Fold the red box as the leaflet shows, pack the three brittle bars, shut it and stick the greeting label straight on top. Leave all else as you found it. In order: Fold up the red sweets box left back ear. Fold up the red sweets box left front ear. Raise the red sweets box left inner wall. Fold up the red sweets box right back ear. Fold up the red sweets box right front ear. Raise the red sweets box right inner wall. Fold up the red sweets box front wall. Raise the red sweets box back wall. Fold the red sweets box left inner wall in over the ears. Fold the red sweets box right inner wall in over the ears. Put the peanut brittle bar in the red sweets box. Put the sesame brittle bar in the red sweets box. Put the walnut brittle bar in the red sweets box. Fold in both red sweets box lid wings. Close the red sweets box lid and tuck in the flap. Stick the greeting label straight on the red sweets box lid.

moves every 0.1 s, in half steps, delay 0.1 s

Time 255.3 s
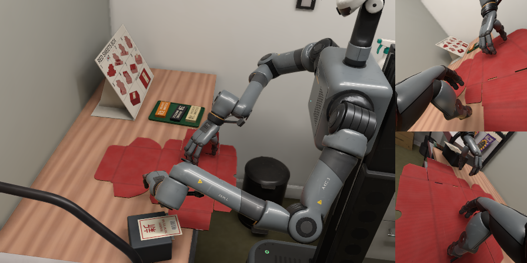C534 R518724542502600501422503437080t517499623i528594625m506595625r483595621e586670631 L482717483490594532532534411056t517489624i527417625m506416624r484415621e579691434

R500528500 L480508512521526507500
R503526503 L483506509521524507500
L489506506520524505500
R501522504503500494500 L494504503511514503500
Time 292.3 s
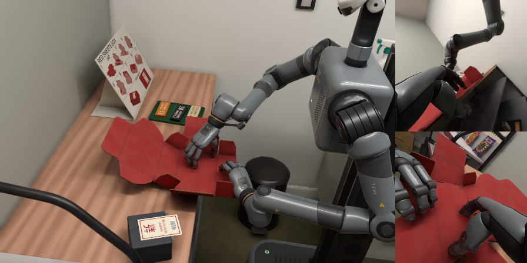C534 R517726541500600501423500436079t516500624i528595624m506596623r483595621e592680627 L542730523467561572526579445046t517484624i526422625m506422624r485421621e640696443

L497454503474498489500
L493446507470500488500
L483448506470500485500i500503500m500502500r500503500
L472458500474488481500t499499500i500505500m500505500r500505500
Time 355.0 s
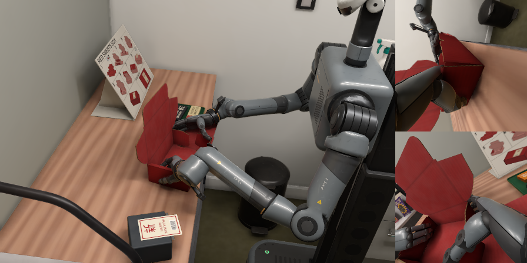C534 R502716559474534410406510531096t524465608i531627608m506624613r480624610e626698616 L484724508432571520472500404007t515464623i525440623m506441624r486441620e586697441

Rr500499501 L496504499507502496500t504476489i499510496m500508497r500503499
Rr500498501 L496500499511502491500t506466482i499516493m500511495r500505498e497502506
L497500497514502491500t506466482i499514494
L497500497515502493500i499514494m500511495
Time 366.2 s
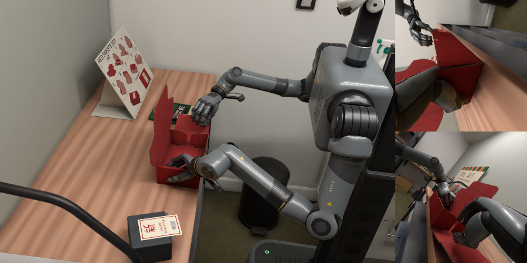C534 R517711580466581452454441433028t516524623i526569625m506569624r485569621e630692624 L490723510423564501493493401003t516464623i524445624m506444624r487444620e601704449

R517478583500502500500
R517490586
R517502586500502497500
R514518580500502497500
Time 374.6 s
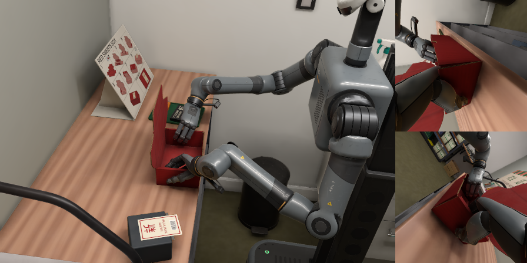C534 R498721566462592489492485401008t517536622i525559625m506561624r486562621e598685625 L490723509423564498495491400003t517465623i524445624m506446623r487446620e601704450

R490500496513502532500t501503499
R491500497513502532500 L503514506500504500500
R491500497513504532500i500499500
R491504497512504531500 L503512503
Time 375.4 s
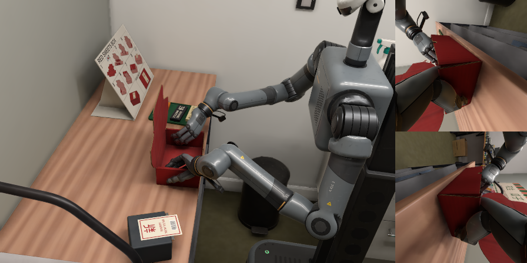C534 R494721566426566507490500400009t517534623i525559624m506560624r486561620e610692623 L490723509423564499494491401003t517465623i524445624m506446623r487447620e601704450

hold
Rt500503499
hold
Rt500504499
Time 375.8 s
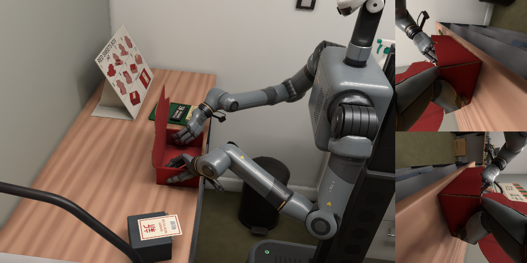C534 R494722566425566507490500400009t517534623i525558624m506560624r486562620e611692622 L490723509423564498494491401003t516465623i524445624m506446624r487447620e601704450

Rt501509498i500497499m500499500
Rt501515495i499494498m500497499r500499500
hold
R497502497t501515495i499493498m500497499
R497508497r500499500
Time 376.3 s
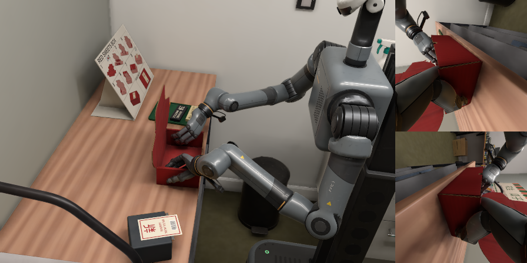C534 R494722566425566507490500400006t517536623i524557624m506559623r486561620e611692622 L490723509423564498494491401003t516465623i524445624m506446623r487447620e601704450

R497516497
R499522499r500499500
R499528499
R497532500r500499500
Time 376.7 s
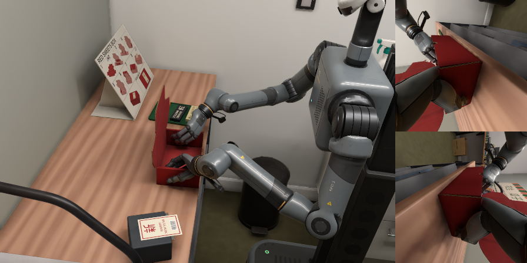C534 R494722566425565507490499401005t516536623i524556624m506558623r486560620e611692622 L490723509423564498495491401003t516465623i524445624m506446624r487447620e601704450

R497536500
R497536500
R497536500
L499514504
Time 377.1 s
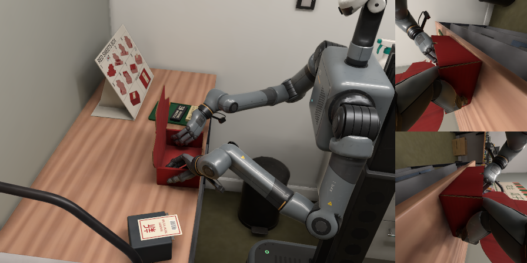C534 R494723566425566507489499401005t514536623i524556624m506558623r486559621e610692622 L490723509423564498495490401003t516465623i524445624m506446624r487447620e601704450

R497532500503498503500
R497522500 Lt507462480i499515494m500512493r500503499
R497512500
R497510500
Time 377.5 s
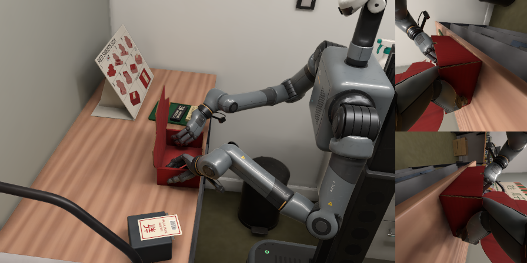C534 R494723566426567508490500401005t514536623i524556624m506558623r486559620e610692622 L491723509423564498495490401003t516465623i524445624m506446623r487447620e601704450

hold
hold
R497504500 L499506504
R497498500 L497500506
R490498504500502503500 L487498510503506500500
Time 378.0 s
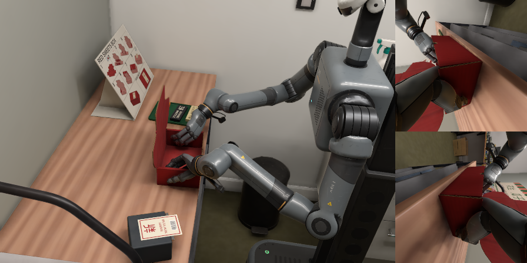C534 R494723566426566508490500401005t515536623i524557624m506558623r486559620e610692622 L490723509423564498495490401003t516465623i524445624m506446623r487447620e601704450

R486498512499506504500 L478498517504510501500
R480498517500506503500 L466500523503510503500
R478500520499506501500 L459500527501508501500
R478502517499506501500 L465500525501508501500
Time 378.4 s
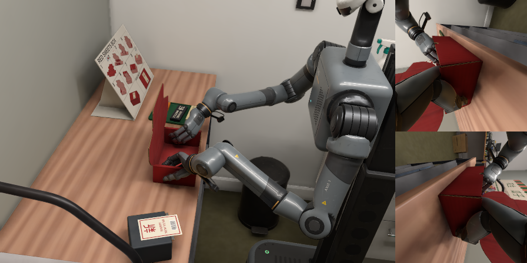C534 R491722569425566511486500401005t515536623i524557624m506558623r486559620e610692622 L486723512423564502490491401003t517465623i524445624m506446624r487447620e595703449

R486502512500506500500t501511496i500496498r500499500e497508489 L475500517501508501500t505470487i499512495m500509495
R494500506t500504499i500499499m500499500 L487500510501506501500t501489497i500504499m500503499r500501500
Rt500499500i500501500m500501500r500501500 L497500506t500501500i500499500m500499500r500499500
Rt500499500i500501500m500502500r500502500 Lt500501500i500499500m500499500
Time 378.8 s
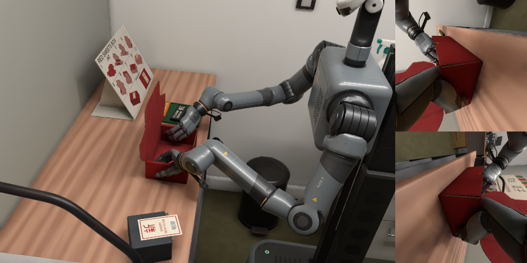C534 R488722572426566513482500402006t515535623i524557624m506558624r486559621e608693620 L480723516424564505486491401004t517466623i524445624m506446624r487447620e588702450

Rt500499500i500502500m500503500r500503500 Lt500501500i500498500m500498500r500498500
Rt500498500i500503500m500503500r500503500 Lt500501499i500497500m500497500r500497500
Rt501495499i501506500m500506500r499506500 Lt500503499i501494500m500494500r499492500
Rt502493500i501507501m500505501 Lt500506499i501491500m500491500r499490501
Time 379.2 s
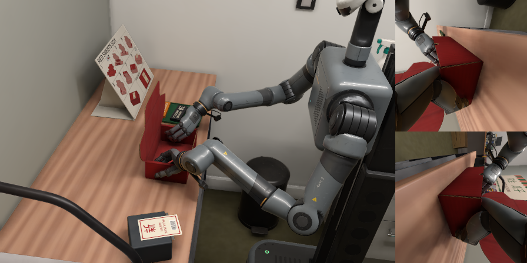C534 R488722572426566513482500402010t515533623i525559624m506560624r486561621e608693620 L480723516423564506485491401009t517469624i524443624m506444624r487445620e588702450

Rt502495500m500504501 Lm500492501r499491501
Rr500502500 Lt500503500
R500500500i500501500m500501500 Lt500500501r500497500
R500496500i500501500m500501500 L500496500m500499500
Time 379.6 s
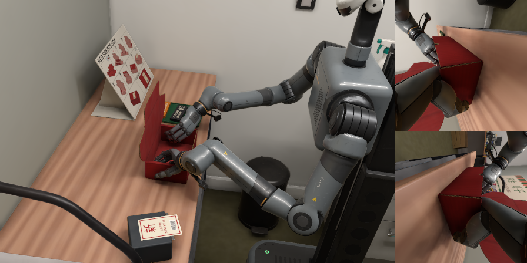C534 R488722572426566513482500402023t517527623i525566625m506566624r486567621e608693620 L480723516423564506485491401024t517475623i525434624m506434625r486434621e588702450

R500492500 L500492500
hold
R500498500
hold
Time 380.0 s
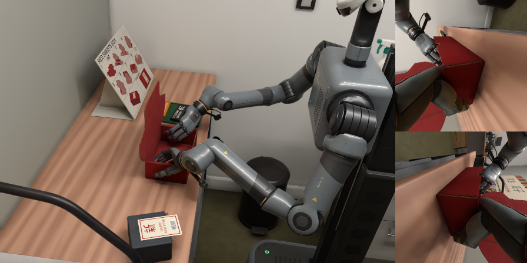C534 R488721572426566513482500402024t517526623i525567625m506567624r486567621e608693621 L480722516423564506485491401024t517474624i525433624m506433625r486433621e588702450

hold
R510486498t500494500i501506500m500506500r499506500
R520470500t500489500i501512500m500512500r499512500
R528456502t500487500i501513500m500514500r499513500
R531446505500502500500i501509500m500509500
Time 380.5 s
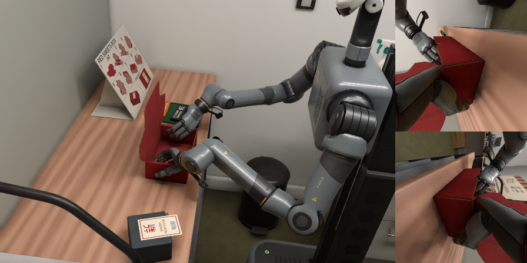C534 R490718572426566513482500402035t517521623i526573625m506573624r485573621e610692622 L480722516423564506485492401024t517474624i525433624m506433625r486433621e588702450

R528442508493512496500
R524442512487524490500
R523446525486530489500e518516481
R523456536484532488500
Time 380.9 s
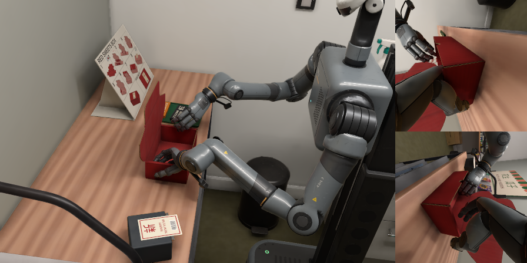C534 R496706574429569517473496404053t517512623i527581625m506582624r484581621e614692623 L480722516423564506485491401024t517474624i525433624m506433625r486433621e588702450

R522472549484532488500
R519486558483532489500
R512496562483530489500
R504498562484530488500
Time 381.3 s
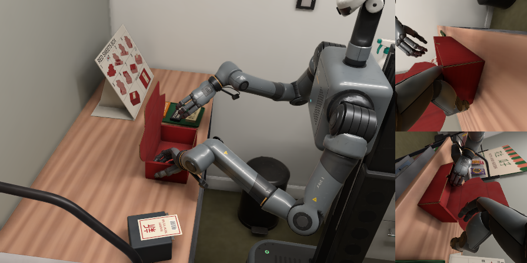C534 R502699584441577523450487414053t517512623i527581625m506582624r484581621e619694620 L480722516423564506485492401024t517474624i525433624m506433625r486433621e588702450

R492504562484532488500
R478506560484532488500e481508485
R465508556484532488500
R458508552486532489500
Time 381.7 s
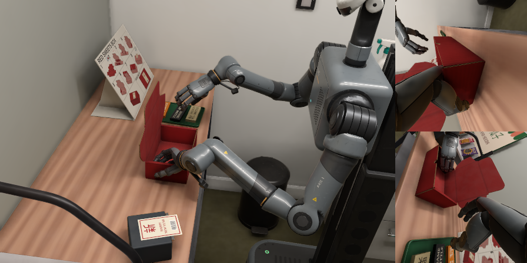C534 R502700597453584525432483428053t517512623i527581625m506582624r484581621e618696619 L480722516423564506485491401024t517474624i525433624m506433625r486433621e588701450

R456508552486532489500
R456508552484532488500
R457508550484530488500
R457508550484530490500
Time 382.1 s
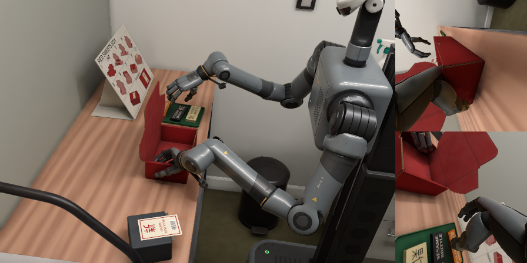C534 R492702610469592523414483452053t517512623i527582625m506582624r484581621e608695616 L480722516423564506485491401024t517474624i525433624m506433625r486433621e588701450

R454508550484532490500
R456510552484532488500
R457512550484532488500
R458518549486532489500
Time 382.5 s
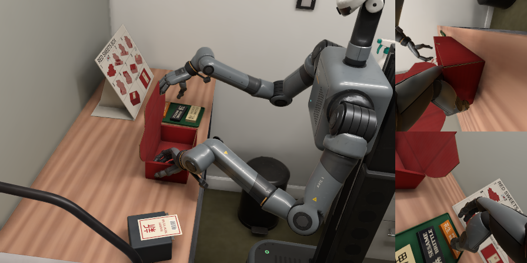C534 R483704619481596518405486473053t517512623i527582625m506582624r484581621e596692614 L480722516423564506485491401024t517474624i525433624m506433625r486433621e588701450

R468534539486532489500
R479548524484530490500
R490546513484530490500
R496536504486530489500
